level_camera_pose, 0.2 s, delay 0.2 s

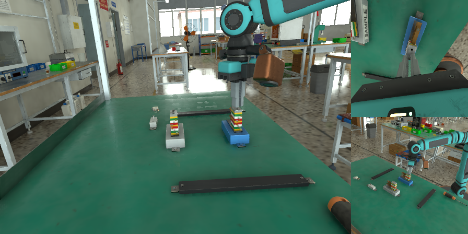R 169 195 650, 0 100 0, 85 0 52, 8. Base. Camera 314, -2 33 94, 100 6 0
R542549412500600500585500552008 B500500500

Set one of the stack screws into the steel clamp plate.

R542550412500600500585500552000
